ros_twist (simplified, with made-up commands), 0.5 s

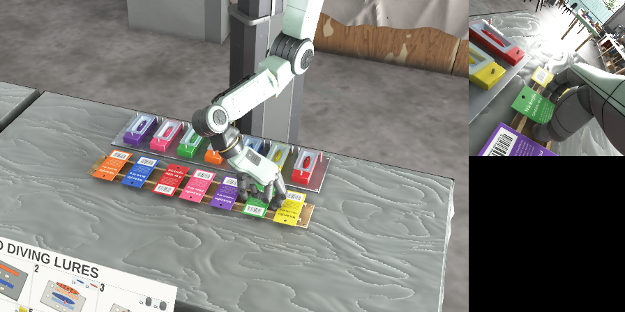R 302 -350 25, 2 1 -100, 80 60 3, 61, tips 20 16 149, 30 96 150, 8 96 150, -14 48 80. Base. Camera 1232 -1118 1113, -63 46 -62, 58 82 2

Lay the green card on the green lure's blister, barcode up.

twist: {linear: {x: 0.000, y: 0.000, z: -0.003}, angular: {x: 0.00, y: 0.00, z: 0.00}}
gripper: {position: 0.053}
thumb: {thumb_x: 0.000, thumb_y: 0.006, thumb_z: -0.002}
index: {index_x: 0.002, index_y: -0.005, index_z: 0.000}
middle: {middle_x: 0.000, middle_y: -0.010, middle_z: 0.000}
ring: {ring_x: 0.000, ring_y: -0.001, ring_z: -0.003}
cmd_vel: {linear: {x: 0.000, y: 0.000}, angular: {z: 0.000}}
